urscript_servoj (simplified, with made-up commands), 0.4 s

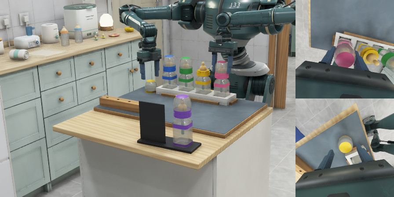R joints 91 59 -100 118 -94 81 -15, 393 -238 896, 1 1 -100, -96 27 -1, 71. L joints 99 41 -97 123 -91 84 -98, 379 123 958, 11 0 -99, -1 -100 0, 57. Torso joints 376. Base. Camera 2009 924 1401, -77 -56 -30, -58 81 -4
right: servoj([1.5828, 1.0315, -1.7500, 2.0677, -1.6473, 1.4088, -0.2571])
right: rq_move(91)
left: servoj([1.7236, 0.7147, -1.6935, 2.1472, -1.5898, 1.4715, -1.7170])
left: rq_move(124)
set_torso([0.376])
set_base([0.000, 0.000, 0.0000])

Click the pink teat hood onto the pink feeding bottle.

right: servoj([1.5744, 1.0248, -1.7527, 2.0585, -1.6519, 1.4035, -0.2588])
left: servoj([1.6964, 0.7169, -1.7145, 2.1446, -1.6183, 1.4476, -1.7188])
left: rq_move(147)
set_torso([0.373])
set_base([0.000, 0.000, -0.0002])
